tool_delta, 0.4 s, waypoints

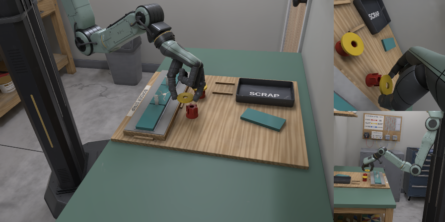R 23 470 749, -12 88 -46, 96 -1 -28, 29, tips 19 23 148, 19 88 150, 8 53 78, -13 49 69. Camera 555, -4 57 82, 100 7 0

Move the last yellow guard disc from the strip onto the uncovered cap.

R507520510499500500485t501511498i501490499m500500499r500501499
